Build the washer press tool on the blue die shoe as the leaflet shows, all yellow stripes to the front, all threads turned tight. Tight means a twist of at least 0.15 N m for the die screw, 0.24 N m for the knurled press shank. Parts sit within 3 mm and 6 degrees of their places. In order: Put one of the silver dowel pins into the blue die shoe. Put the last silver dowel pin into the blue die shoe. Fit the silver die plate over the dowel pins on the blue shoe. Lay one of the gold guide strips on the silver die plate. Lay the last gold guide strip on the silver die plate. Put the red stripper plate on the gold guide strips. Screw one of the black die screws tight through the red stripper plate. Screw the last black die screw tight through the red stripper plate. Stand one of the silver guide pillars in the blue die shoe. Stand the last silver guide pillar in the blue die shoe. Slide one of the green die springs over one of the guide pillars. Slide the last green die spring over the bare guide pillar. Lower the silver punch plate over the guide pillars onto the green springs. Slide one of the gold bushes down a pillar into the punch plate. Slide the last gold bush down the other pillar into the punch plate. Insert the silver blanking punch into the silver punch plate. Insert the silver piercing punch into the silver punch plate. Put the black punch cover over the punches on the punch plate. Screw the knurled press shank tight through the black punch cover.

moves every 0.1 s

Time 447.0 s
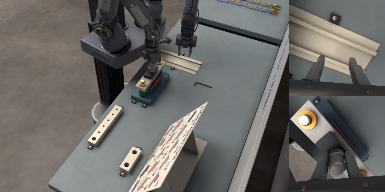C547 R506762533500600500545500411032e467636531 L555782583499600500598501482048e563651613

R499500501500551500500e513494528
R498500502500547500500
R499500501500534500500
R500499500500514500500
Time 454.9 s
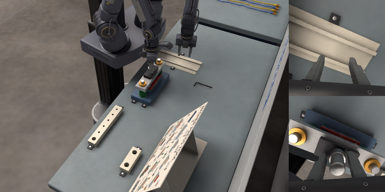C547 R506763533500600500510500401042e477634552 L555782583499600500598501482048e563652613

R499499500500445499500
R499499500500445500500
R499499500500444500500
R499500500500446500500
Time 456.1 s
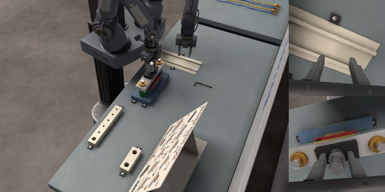C547 R506763533500600500549500587042e466636531 L555782583499600500598501482048e563652613

R499500501500446500500
R500499501500445500500
R500499501500444500500
R499500500500445500500
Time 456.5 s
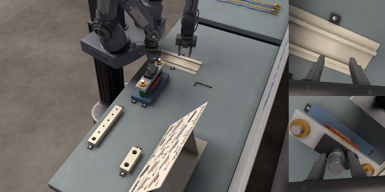C547 R506763533500600500469500595042e464638526 L555782583499600500598501482048e563652613

R499500500500445500500
R499499501500445500500
R499499501500444500500
R499500501500445500500
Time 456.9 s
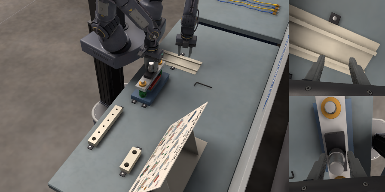C547 R506763533500600500408500540042e462640521 L555782583499600500598501482048e563652613

R499500500500446500500
R500500500500446500500
R500499501500446500460
R499499501500445499500
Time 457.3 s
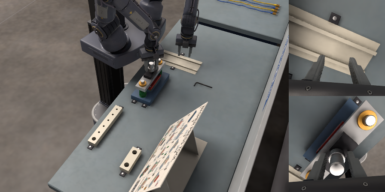C547 R506763533499600500408499460042e460643517 L555782583499600500598501482048e563652613

R499499501500448499500
R499500501500467500500
hold
hold
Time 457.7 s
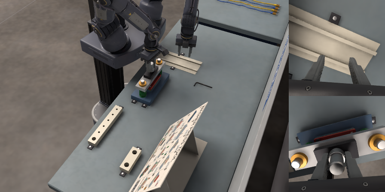C547 R506763533500600500439500421032e459644514 L555782583499600500598501482048e563651613

hold
hold
hold
R499500501500523500500
R499500501500546500500
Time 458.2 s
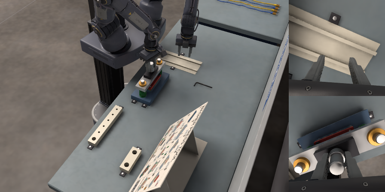C547 R506763533500600500422500437031e459644515 L555782583499600500598501482048e563652613

R499500501500554500500
R499500501500556500500
R499500501500556500500
R499500501500556500500
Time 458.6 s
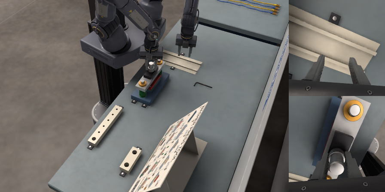C547 R506763533500600500401500516031e461641520 L555782583499600500598501482048e563652613

R499500501500555500500
R499500501500555500500
R499500501500555500500
R499500501500555500500
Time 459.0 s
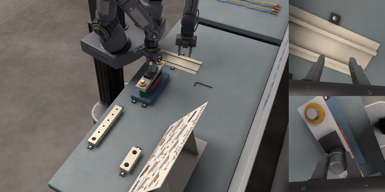C547 R506763533500600500446500584031e463639524 L555782583499600500598501482048e563652613

R499500501500556500500
R499500501500556500500
R499500501500555500500
R499500501500554500500
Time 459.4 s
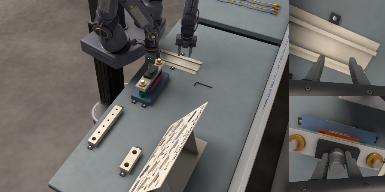C547 R506763533500600500516500599031e466637529 L555782583499600500598501482048e563652613

R499500501500555500500
R499500501500556500500
R499500501500555500500
R499500501500555500500
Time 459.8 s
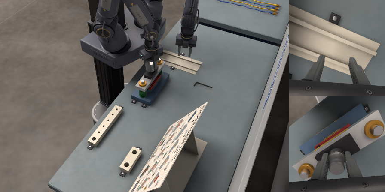C547 R506763533500600500589500545031e468635535 L555782583499600500598501482048e563651613

R499500501500555500500e507498510
R499500501500555500500
R499500501500555500500
R499500501500555500500
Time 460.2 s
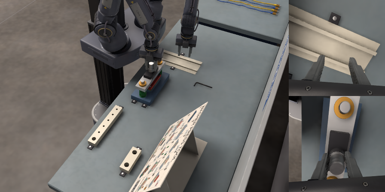C547 R506763533500600500593500464031e471634540 L555782583499600500598501482048e563651613

R499500501500555500500
R499500501500556500500
R499500501500556500500
R499500501500555500510
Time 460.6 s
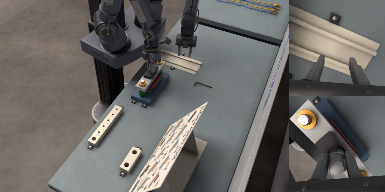C547 R506763533500600500545500411031e475634548 L555782583499600500598501482048e563651613

R499500501500555500500
R500500501500551500500
R500500501500531500500
hold
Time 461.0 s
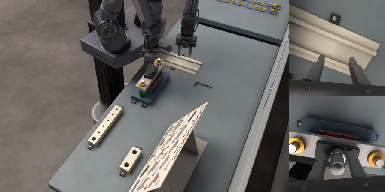C547 R506763533500600500476500403041e479634555 L555782583499600500598501482048e563651613

R499500500500501500500
hold
hold
hold
R499499501500476500500
